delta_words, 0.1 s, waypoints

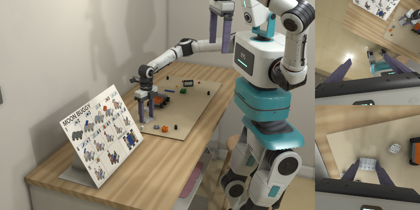R -56 900 1781, 0 100 0, 66 0 75, 63. L 229 393 1387, 0 100 0, -19 0 98, 128. Base. Camera 923, 0 42 91, 100 0 0

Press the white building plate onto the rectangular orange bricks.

R right 0 ccw 1 close 10 L right 0 B501500500
